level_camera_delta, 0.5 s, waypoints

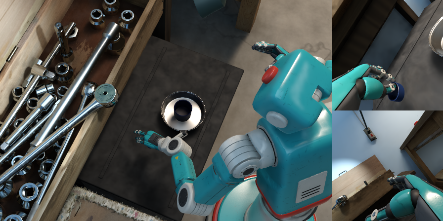R 285 1319 750, -91 -13 -39, -37 -17 91, 63, tips 10 -8 81, 14 69 82, 3 70 83, -8 70 80, -19 69 68. L -35 1613 608, -22 96 15, 80 27 -54, 23, tips 9 -27 82, 14 -36 83, 3 -85 81, -9 -69 83, -20 -62 71. Camera 1996, 1 91 40, 100 -1 0

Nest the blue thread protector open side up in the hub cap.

R500500500 L574479587499538499489t502495499i499504499m500490493r500494497l499494497
